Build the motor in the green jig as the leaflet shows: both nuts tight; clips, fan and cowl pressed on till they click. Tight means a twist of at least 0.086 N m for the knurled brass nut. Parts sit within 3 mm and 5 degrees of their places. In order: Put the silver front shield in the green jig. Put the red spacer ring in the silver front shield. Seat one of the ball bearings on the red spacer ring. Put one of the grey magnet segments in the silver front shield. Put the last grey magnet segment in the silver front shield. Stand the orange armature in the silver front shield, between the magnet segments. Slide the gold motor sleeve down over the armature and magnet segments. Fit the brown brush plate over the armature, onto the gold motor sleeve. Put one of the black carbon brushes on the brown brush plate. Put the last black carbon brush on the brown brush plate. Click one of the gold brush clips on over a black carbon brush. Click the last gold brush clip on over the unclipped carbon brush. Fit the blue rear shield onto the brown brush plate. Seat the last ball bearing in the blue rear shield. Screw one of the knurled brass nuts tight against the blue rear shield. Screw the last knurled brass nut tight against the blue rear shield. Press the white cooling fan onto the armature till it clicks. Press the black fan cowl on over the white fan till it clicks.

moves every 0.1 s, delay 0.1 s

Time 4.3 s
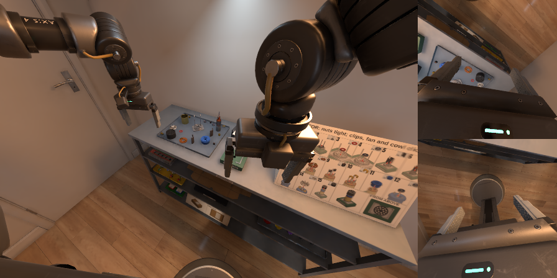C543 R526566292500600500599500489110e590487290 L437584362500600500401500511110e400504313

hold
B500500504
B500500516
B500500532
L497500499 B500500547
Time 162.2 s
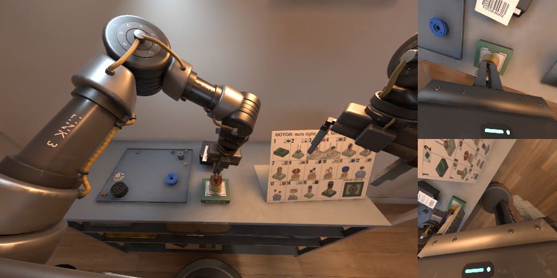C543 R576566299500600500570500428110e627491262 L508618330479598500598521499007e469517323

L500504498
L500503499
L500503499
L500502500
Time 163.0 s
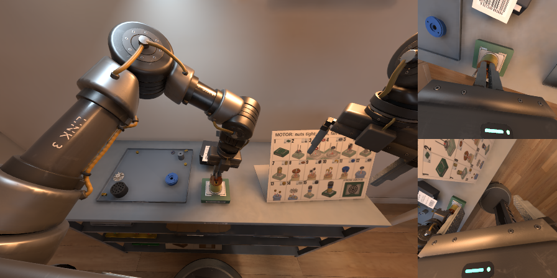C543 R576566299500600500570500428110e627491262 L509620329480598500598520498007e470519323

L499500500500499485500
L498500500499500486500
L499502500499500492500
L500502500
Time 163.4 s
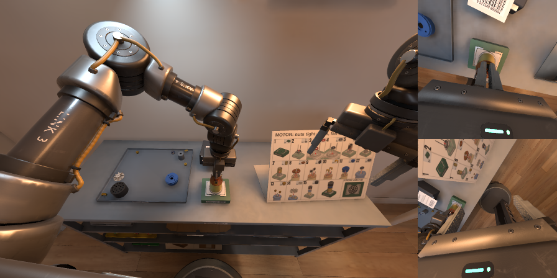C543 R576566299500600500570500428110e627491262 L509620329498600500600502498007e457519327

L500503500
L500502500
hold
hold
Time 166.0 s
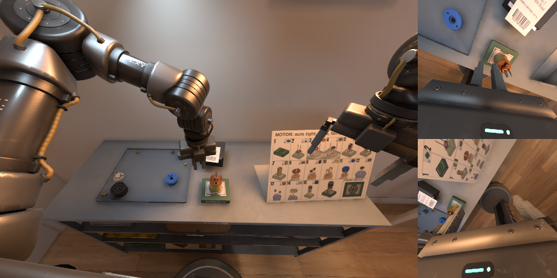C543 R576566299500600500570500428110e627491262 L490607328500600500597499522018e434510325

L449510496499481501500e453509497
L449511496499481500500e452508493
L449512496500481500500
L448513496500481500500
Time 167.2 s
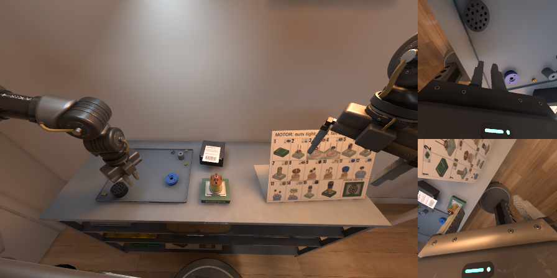C543 R576566299500600500570500428110e627491262 L426623323500600500549500587018e374527307

L448518496500481500500e463528462
L449518496500482501500e470525464
L453517496500483501500e475522466
L459517497500484501500
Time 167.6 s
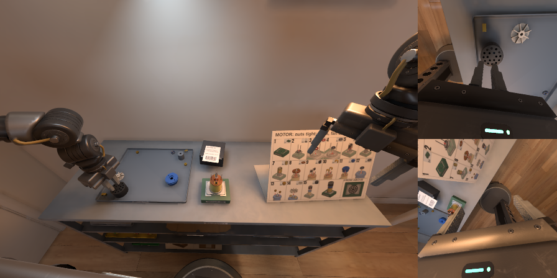C543 R576566299500600500570500428110e627491262 L404631321500600500524500597018e358538291

L468515498500488501500
L477512498500491500500
L488508499501495500500
L495505500e498509496
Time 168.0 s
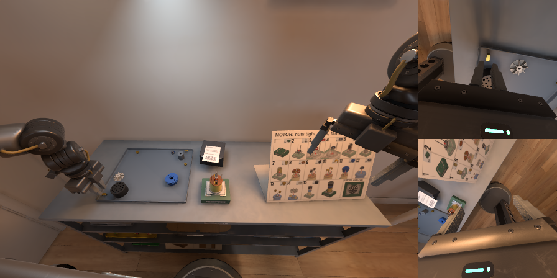C543 R576566299500600500570500428110e627491262 L390637320500600499505501600018e351545281

hold
hold
L500499500500500500500
L500500500
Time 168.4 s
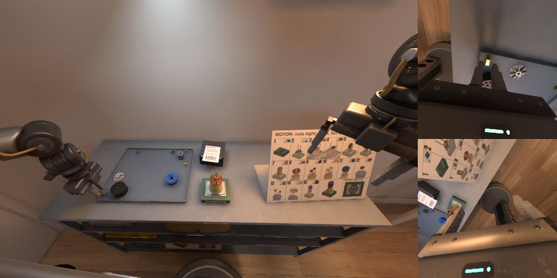C543 R576566299500600500570500428110e627491262 L389638320500600500503500600018e350547279

hold
L501502500
L501505500500499500500
L501509501500498500500
L501513501500498500500
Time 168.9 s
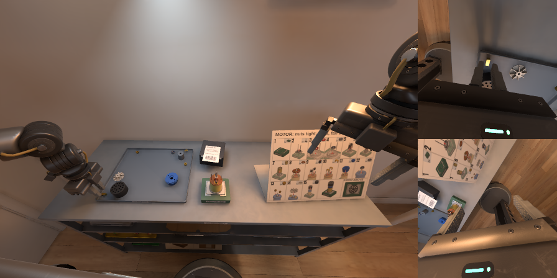C543 R576566299500600500570500428110e627491262 L389639320500600500503500600018e350548280

L501514501
L501512500
L500507500
L500504499e499506499
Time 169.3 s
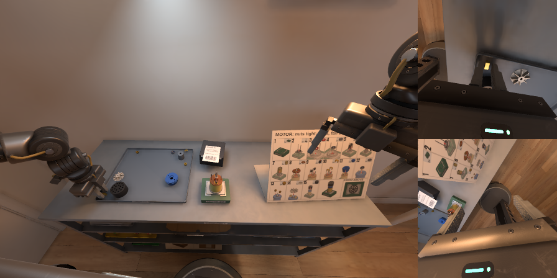C543 R576566299500600500570500428110e627491262 L389644321500600500501500600018e351549282

hold
hold
L500500501
L500500501500500500482
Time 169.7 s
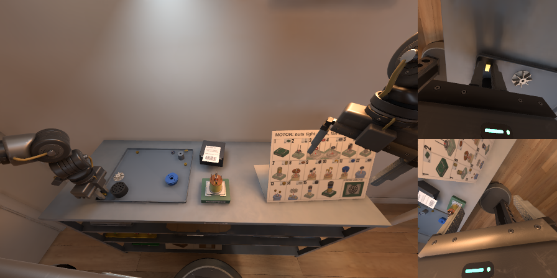C543 R576566299500600500570500428110e627491262 L389646321500600500501500600018e351551282

L500500500
hold
hold
hold
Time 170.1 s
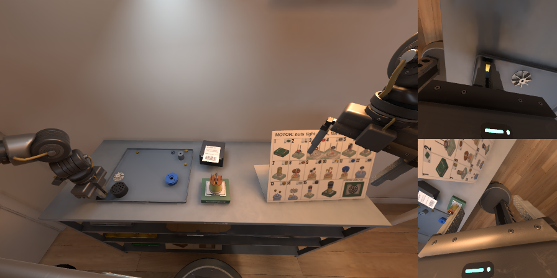C543 R576566299500600500570500428110e627491262 L389646321500600500501500600009e351551282

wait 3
L500495500
L500489500
L502480501500501500500
L505472503500504500500
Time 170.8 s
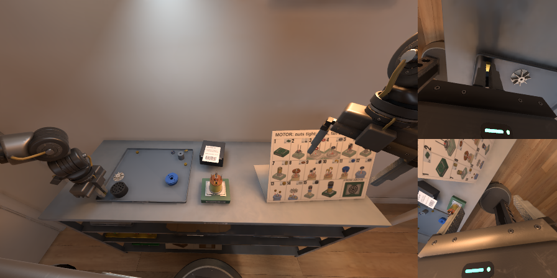C543 R576566299500600500570500428110e627491262 L389644321500600500501500600008e351550281

L512467510500511500500
L520470516499518500500
L528480522499524501500
L533492527500529501500e525483539
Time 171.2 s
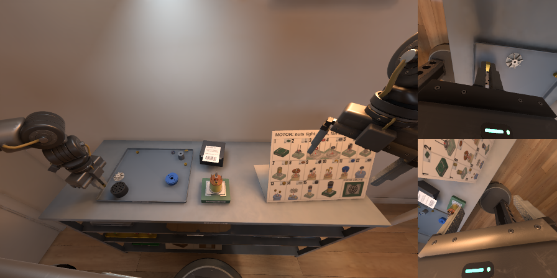C542 R576566299500600500570500428110e627491262 L394631325500600500516500599008e353545285

L535506528500531500500
L533517526500529499500
L523526518500520499500
L512530510501511499500
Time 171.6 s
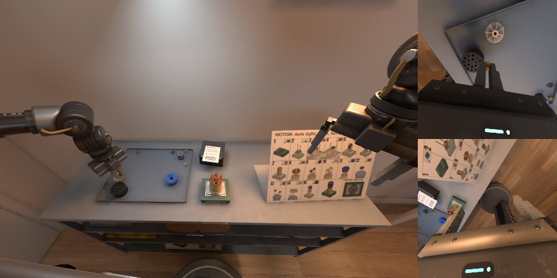C543 R576566299500600500570500428110e627491262 L408633335499600499555501583008e364541301

L504528504
L501522501501501500500
L500514499
L500507499
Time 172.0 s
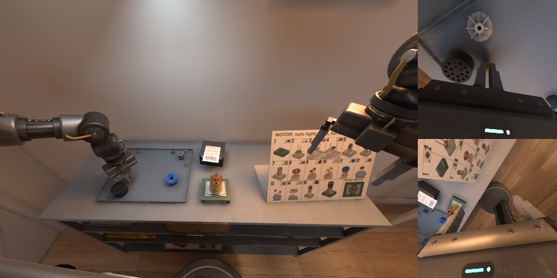C543 R576566299500600500570500428110e627491262 L411644338500600500563500577008e368547306

hold
L499501500
hold
L500500500
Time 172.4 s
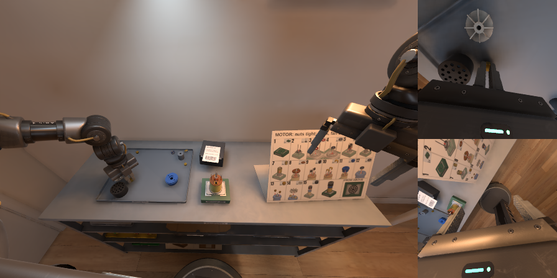C543 R576566299500600500570500428110e627491262 L411646338500600500563500577008e368548307

L501500500500500500510
hold
hold
hold
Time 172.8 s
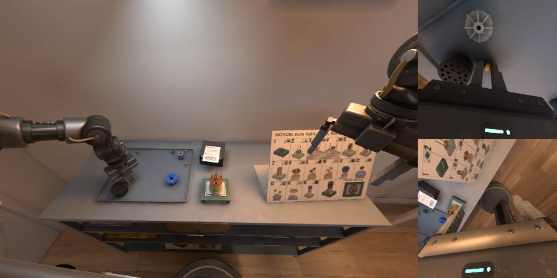C543 R576566299500600500570500428110e627491262 L411646338500600500563500577018e368548307

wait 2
L500495500
L500490500500501500500
L500486500500504500500
L500486499500508500500e498489497
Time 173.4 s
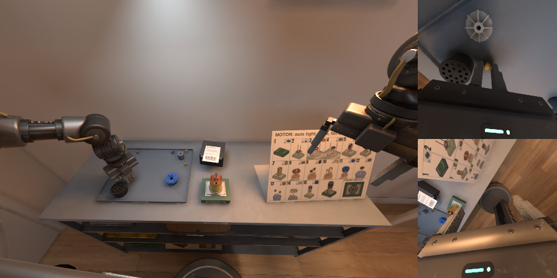C543 R576566299500600500570500428110e627491262 L411644338500600500564500577018e368547306

L500490500500517500500e499490498
L500494500500525500500e500494499
L499497500500530500500e501496500
L499497500500532500500
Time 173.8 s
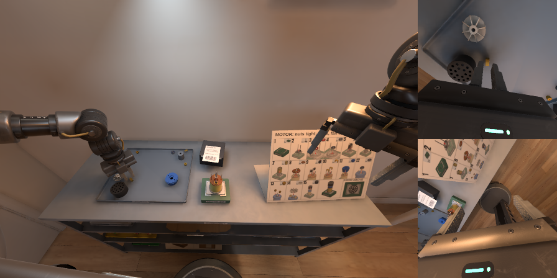C543 R576566299500600500570500428110e627491262 L411639338500600500580500561018e367544306

L500497499500533500500
L500498499500534500500
L500498499500533500500
L500498500500534500511
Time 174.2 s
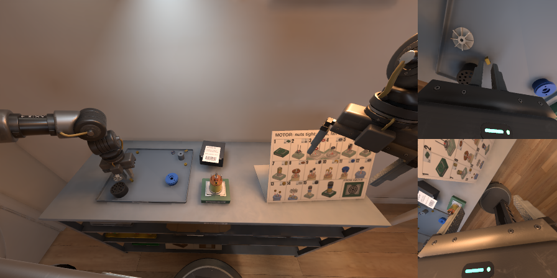C543 R576566299500600500570500428110e627491262 L411639338500600500598500517018e367543305

L500498500500534500500
L499499500500534500500e501496500
L499499499500531500500
L500499499500528500500
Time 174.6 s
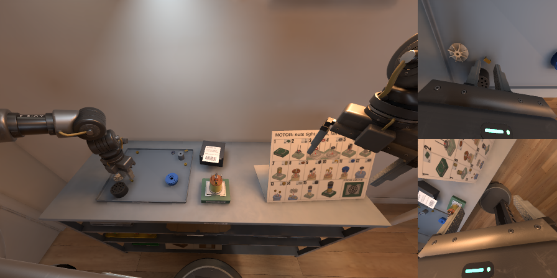C543 R576566299500600500570500428110e627491262 L411638338500600500595500469029e367542305

L500500499500522500500
L500501500500516500500
L500501500500509500500
L500501500500504500500
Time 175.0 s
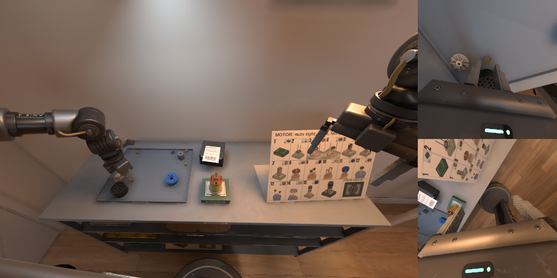C543 R576566299500600500570500428110e627491262 L411638338500600500580500440029e367541305

hold
hold
L500500500500500500500
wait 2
L500502500
L500505500
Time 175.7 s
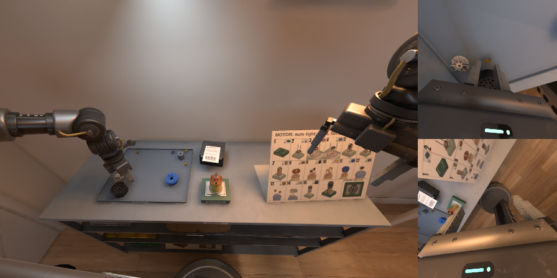C543 R576566299500600500570500428110e627491262 L411638338500600500577500437029e367542305

L499509500e498511500
L499513501500499500500
L499514500
L500512500
